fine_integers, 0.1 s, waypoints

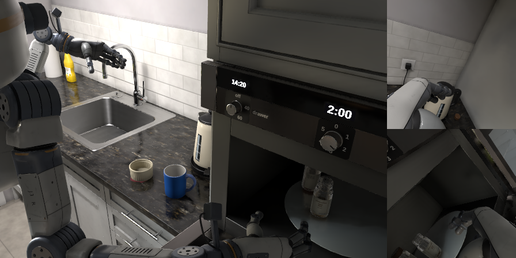R 345 -543 1203, 94 29 -19, 30 -95 0, 71, tips 15 4 125, 23 92 126, 6 90 125, -10 40 66, -21 39 59. L 438 147 1363, -1 -85 -53, -100 4 -4, 96, tips 15 12 123, 21 -106 124, 4 -106 125, -13 -107 122, -28 -104 102. Camera -150 -767 1682, 65 60 -46, 68 -73 0
34452,-54318,120348,-22559,-3385,-18658,7142,1510,444,12518,2348,9168,12589,595,9002,12489,-991,4007,6574,-2148,3910,5928,43800,14704,136285,15596,-16598,9107,9600,1500,1196,12309,2112,-10563,12425,399,-10616,12531,-1257,-10692,12153,-2816,-10435,10223

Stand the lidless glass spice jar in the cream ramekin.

39514,-54334,118233,-22170,-3843,-18720,7633,1463,29,12473,2346,9260,12535,597,9225,12534,-979,4017,6600,-2103,3941,5986,43807,14703,136277,15590,-16596,9106,9600,1500,1196,12309,2112,-10563,12425,399,-10616,12531,-1257,-10692,12153,-2816,-10435,10223
